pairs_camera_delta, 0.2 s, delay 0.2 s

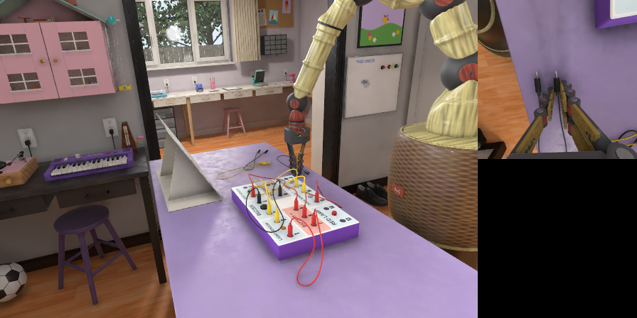R 240 43 1225, 6 94 34, -97 13 -20, 11. Base. Camera 490, -6 -94 -34

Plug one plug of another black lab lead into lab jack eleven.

position x=-5 y=-17 z=-7 rotation rx=+0.1 ry=-0.1 rz=+0.3 grip=-2
